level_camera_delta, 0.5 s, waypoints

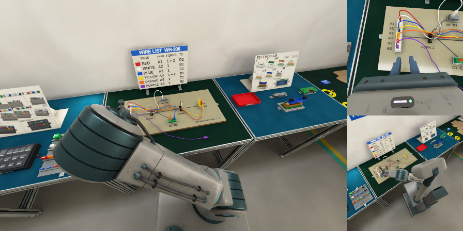R -259 607 445, -15 82 56, 94 -6 34, 22. Base. Camera 1605, 0 78 62, 100 0 0

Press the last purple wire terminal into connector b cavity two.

R624530481462450469500 B500500500
